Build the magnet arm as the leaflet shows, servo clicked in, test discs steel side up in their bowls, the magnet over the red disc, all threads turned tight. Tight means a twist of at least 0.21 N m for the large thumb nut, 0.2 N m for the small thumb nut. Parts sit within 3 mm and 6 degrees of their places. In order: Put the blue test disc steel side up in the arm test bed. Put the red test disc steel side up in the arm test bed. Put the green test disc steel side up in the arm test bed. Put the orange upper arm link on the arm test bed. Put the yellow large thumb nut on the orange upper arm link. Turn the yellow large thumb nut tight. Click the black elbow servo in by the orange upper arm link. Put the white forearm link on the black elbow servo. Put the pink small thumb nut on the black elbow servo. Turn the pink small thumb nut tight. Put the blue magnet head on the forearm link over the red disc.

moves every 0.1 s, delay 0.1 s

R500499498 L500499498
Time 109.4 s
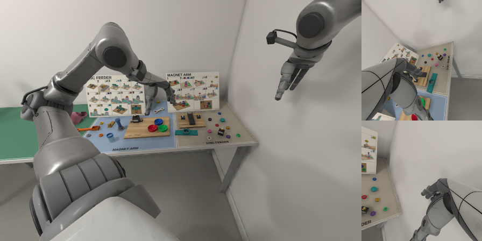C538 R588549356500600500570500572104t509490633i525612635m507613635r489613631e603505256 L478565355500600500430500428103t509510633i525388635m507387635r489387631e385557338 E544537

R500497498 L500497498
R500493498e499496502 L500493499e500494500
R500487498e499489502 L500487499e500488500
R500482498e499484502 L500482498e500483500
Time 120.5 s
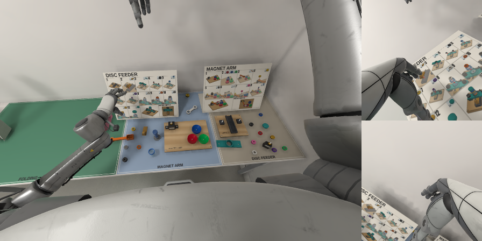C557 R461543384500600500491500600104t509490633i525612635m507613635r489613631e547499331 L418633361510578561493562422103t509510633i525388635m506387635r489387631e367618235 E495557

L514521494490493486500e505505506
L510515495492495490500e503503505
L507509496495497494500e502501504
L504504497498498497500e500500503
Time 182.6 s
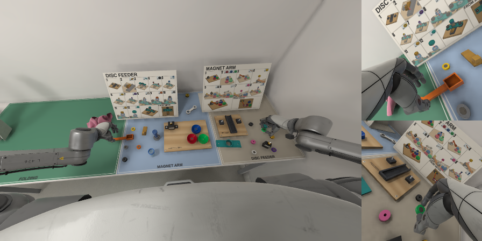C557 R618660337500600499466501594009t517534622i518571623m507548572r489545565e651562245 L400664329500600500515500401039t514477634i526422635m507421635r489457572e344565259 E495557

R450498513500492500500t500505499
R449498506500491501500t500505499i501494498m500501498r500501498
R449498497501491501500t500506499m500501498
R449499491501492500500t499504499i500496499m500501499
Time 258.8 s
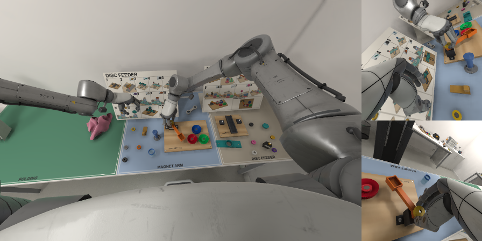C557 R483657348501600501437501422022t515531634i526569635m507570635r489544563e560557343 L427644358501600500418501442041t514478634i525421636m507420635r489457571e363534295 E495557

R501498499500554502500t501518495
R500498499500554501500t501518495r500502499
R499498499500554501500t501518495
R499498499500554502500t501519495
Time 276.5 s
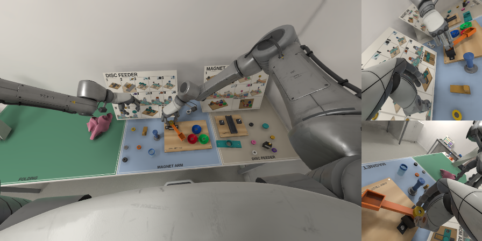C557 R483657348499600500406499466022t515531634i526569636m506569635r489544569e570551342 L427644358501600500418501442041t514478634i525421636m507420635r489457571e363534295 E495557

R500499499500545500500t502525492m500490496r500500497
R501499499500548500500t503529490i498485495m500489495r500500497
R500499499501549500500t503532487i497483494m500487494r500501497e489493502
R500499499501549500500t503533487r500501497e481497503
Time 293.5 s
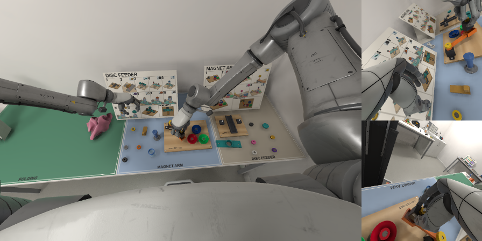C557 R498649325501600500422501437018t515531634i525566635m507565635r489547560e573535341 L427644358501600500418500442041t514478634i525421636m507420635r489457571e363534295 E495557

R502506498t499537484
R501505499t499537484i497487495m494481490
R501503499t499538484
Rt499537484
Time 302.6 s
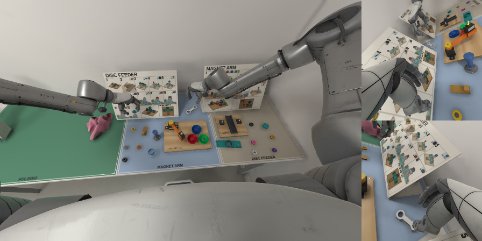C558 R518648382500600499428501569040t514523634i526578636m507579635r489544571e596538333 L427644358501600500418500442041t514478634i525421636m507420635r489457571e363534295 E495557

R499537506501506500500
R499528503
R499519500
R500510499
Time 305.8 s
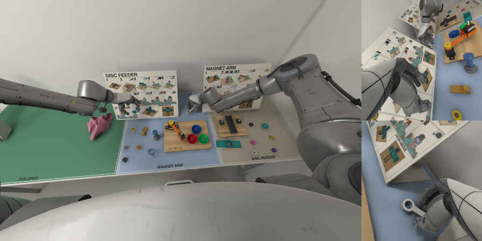C557 R517673385500600500434500575023t515529634i526566635m507569635r489544571e594566333 L427644358501600500418500442041t514478634i525421636m507420635r489457571e363535295 E495557

Rt501506500i500494500m500495500
Rt501507500m500495500
Rt501507500i500495500m500495500
Rt501509499i500494500m500495500
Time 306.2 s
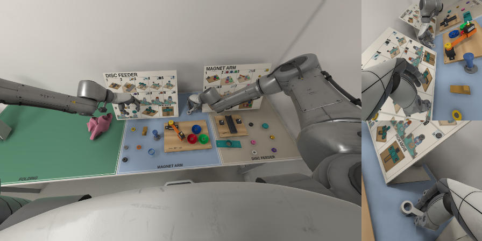C557 R517673385500600500434500575014t515531635i526561636m507563635r489544571e593566333 L427644358501600500418500442041t514478634i525421636m507420635r489457571e363535296 E495557

Rt501505499i500499500m500495500
Rt501511497i499496498m499497498
Rt503522493i498492496m499493496r500500497
Rt504532488i497487494m499489494
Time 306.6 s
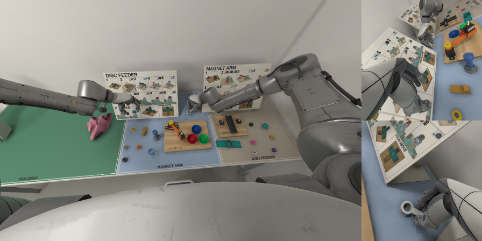C557 R517673385500600500434500575011t515532635i526559636m507560635r489544571e593566333 L427644358501600500418500442041t514478634i525421636m507420635r489457571e363535296 E495557

Rt504533487i496485493m499488493r500500497
Rt504532488r500500497
Rt504531488r500500497
Rt503532488m499488494r500500497
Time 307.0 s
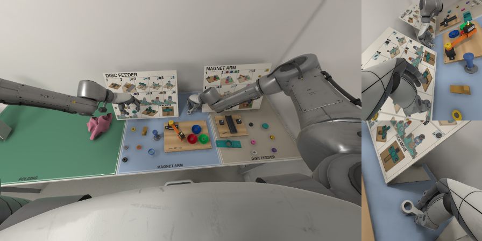C557 R517673385500600500434500575009t516534635i525559635m506560634r489544567e593566333 L427644358501600500418500442041t514478634i525421636m507420635r489457571e363535296 E495557

Rt503532488r500501497
R501497499t503532488r500501497
R501491499t503531487r500501497
R500484495t503531488
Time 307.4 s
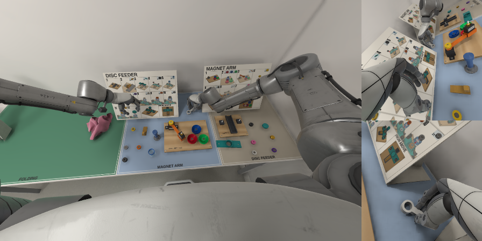C557 R517672385500600500434500575009t516535635i525560636m506560635r489545563e594566333 L427644358501600500418500442041t514478634i525421636m507420635r489457571e363534295 E495557

R501478489t503531488i497484493r500501498e503480502
R502480482500498500500t502531488
R501488476500493500500t502531488r500502499
R498493476500488500500t502531488
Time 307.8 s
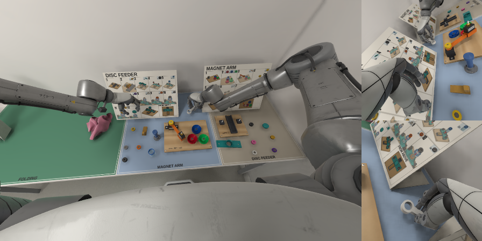C557 R518664379500600500432500574009t516535635i525560636m506560635r489546561e597558333 L427644358501600500418501442041t514478634i525421636m507420635r489457571e363534295 E495557

R496493481499484500500t502531488
R494492486499482500500t502531488
R492491488500481500500t502531488
R491490489500481500500t501530488
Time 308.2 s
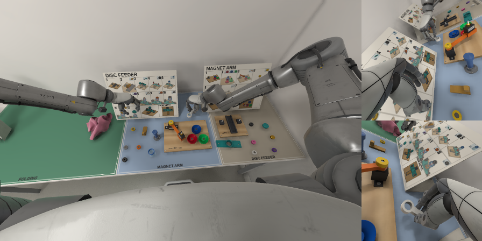C557 R515661372500600500417500555009t516535635i524560636m506560635r489547560e599555332 L427644358501600500418500442041t514478634i525421636m507420635r489457571e363534295 E495557

R491488490499481500500t501530488
R491489491499481500500t501530488
R491489491500481500500t501530488
R492489490500481500500t501530488
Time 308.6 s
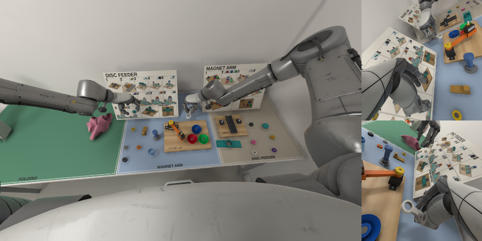C557 R511657368500600501404500529009t516535635i524560636m506560635r489547560e595549334 L427644358501600500418500442041t514478634i525421636m507420635r489457571e363534295 E495557

R492489489499481500500t500530488
R493489488499481500500t500530488
R494490487500482500500t500530488
R495490486500482500500t500530488
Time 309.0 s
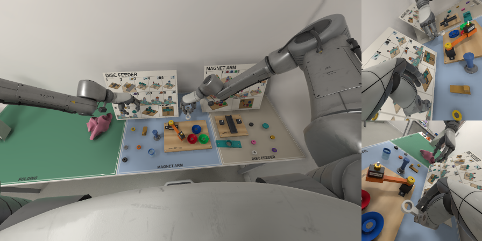C558 R508652363500600501400500500009t516535635i524560636m506560635r489547560e591544336 L427644358501600500418500442041t514478634i525421636m507420635r489457571e363534295 E495557

R496491486499481500500t500530488
R496492486499481500500t500530488e489498504
R497492485500482500500t499530488
R498492485500482500500t499530488
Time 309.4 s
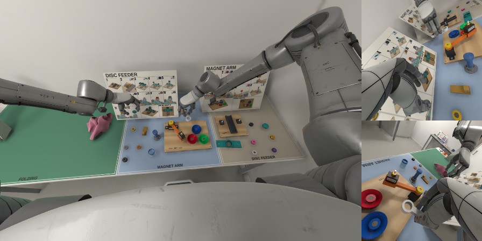C557 R506649357500600501404500472009t516535635i524560636m506560635r489547560e587542337 L427644358501600500418500442041t514478634i525421636m507420635r489457571e363534295 E495557

R498492484499481500500t499530488
R498493484499481499500t499530488
R499493484500481499500t499530488
R499493484500481500500t499530488
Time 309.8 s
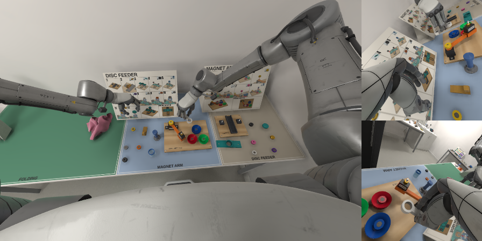C557 R505646350500600501416500446009t516535635i524560636m506560635r489547560e582539339 L427644358501600500418500442041t514478634i525421636m507420635r489457571e363534295 E495557

R499494483499482500500t498530488
R500494483499482500500t498530488
R500494483500481500500t498530488
R500494484500481500500t498530488
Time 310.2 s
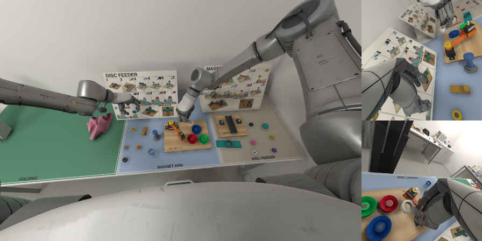C557 R504644343499600500435500424009t516535635i524560636m506560635r489547560e578536340 L427644358501600500418500442041t514478634i525421636m507420635r489457571e363534295 E495557

R500493484500482499500t498530488
R500493483500482499500t497530488
R500494483499481500500t497530488
R499495484499481500500t497530488
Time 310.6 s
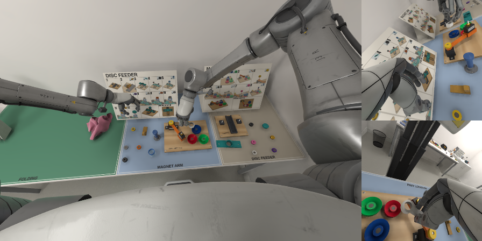C557 R504641336499600501459500409009t516535635i524560636m506560635r489547560e572533341 L427644358501600500418500442041t514478634i525421636m507420635r489457571e363534295 E495557

R500495484500482499500t497530488
R500495483500482499500t497530488
R500495482500481500500t497530488
R500499485500482500500t496530488
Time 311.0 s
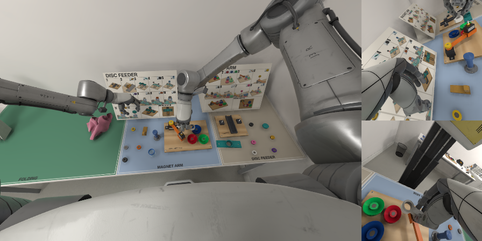C557 R503639329500600500487500401009t516535635i524560636m506560635r489547560e565531341 L427644358501600500418500442041t514478634i525421636m507420635r489457571e363534295 E495557

R501505489500483500500t496530488e478501501
R501506493500487500500t496530488e482503501
R500502497500494500500t496530488
Rt496530488
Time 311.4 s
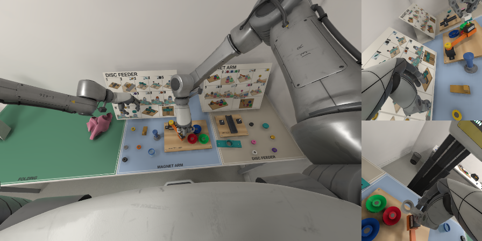C557 R503640325499600500509501400009t516535635i524560636m506560635r489547560e557530342 L427644358501600500418501442041t514478634i525421636m507420635r489457571e363534295 E495557

Rt495530488
Rt495530488m500489495
Rt495530488
R502500499500500499500t495530488
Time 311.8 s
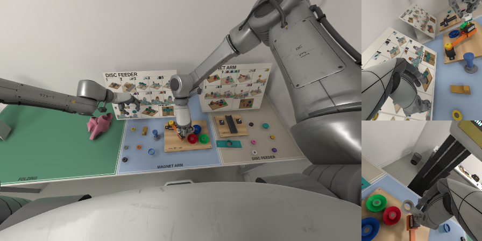C557 R503640325499600500509500400009t516535635i524560636m506560635r489547560e557530342 L427644358501600500418500442041t514478634i525421636m507420635r489457571e363534295 E495557

R505503498t495530488
R508507497501500498500t495530488e504510502
R509509497502499497500t494530488e503512502
R507510498t494530488m499488494e500513502
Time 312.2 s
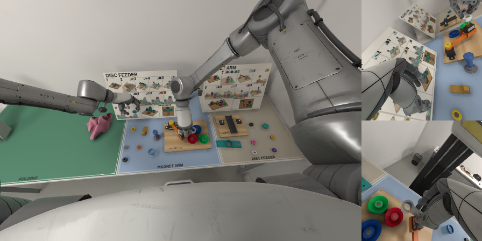C557 R505643325502600501509501400009t516535635i525560636m507560635r489547560e557532342 L427644358501600500418501442041t514478634i525421636m507420635r489457571e363535295 E495557

R504510498501500499500t494530488e499510501
R501508499t494530488e497509501
R501506499t494530488
R501503499t494530488i498484494
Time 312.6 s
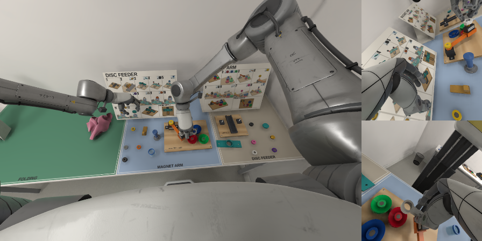C558 R506647325503600502510502400009t516535635i525560636m507560635r489547560e557536342 L427644358501600500418501442041t514478634i525421636m507420635r489457571e363534295 E495557

Rt494530488
R501500499t493530488
Rt493530488i496485494
Rt493530488
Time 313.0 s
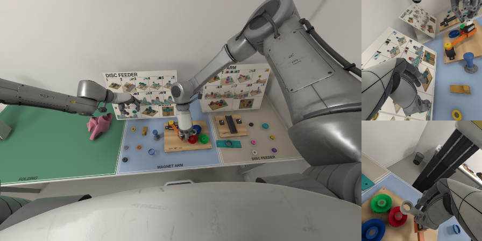C557 R506648325503600502509502400009t516535635i527559636m507560635r489547560e557537343 L427644358501600500418501442041t514478634i525421636m507420635r489457571e363534295 E495557

Rt493530488
R501502499500499500500t493530488
R501504499500498500500t493530488i497484493
R502505499t493530488
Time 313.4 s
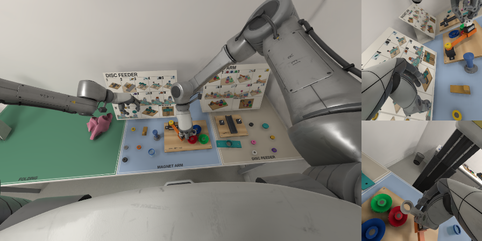C557 R506649325503600502510502401009t516535635i525560636m507560635r489547560e557537343 L427644358501600500418501442041t514478634i525421636m507420635r489457571e363534295 E495557

R502504499500499499500t493530488m499489495
Rt493530488i496485494
R502500499500499500500t493530488
Rt493530487m500490495
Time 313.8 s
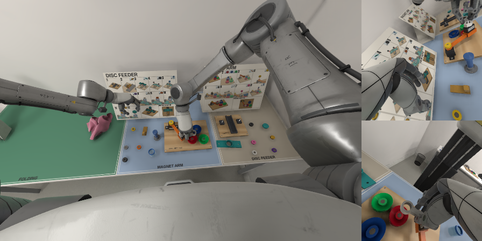C557 R507650325504600502512502401009t516534635i526560636m506560635r489547560e556538343 L427644358501600500418501442041t514478634i525421636m507420635r489457571e363534295 E495557

Rt493530488i497484493
R501500499t496522492i498488495m500492496
Rt497508498i499496499m499497499
Rt500500501i500501500m499500500
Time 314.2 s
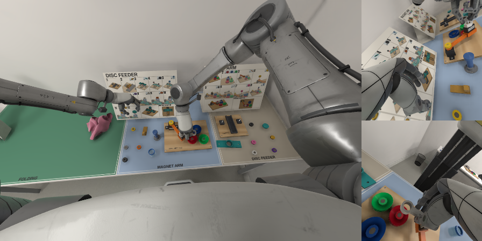C557 R506650325504600502512502401010t516534635i525559636m507560635r489547560e556538343 L427644358501600500418501442041t514478634i525421636m507420635r489457571e363534295 E495557

Rt500499500i500501500m499501500
Ri500501500m500501500
Rt500500499i499501500m500501500
Rt500498499i499503500m500503500
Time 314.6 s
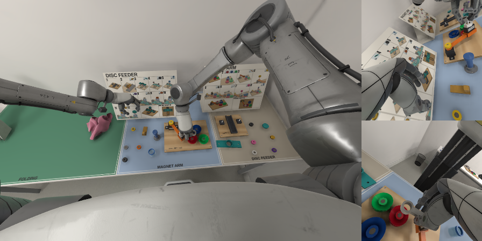C557 R506650325504600502512502401014t515532635i525561636m506561635r489547560e556538343 L427644358501600500418501442041t514478634i525421636m507420635r489457571e363534295 E495557

Rt499495499i500510499m500508500r500499503
Rt499494499i500512499m500511500r500497506
Rt499493500i501512499m501512500r500497507
Rt499495500i501508500m501509500r500498507
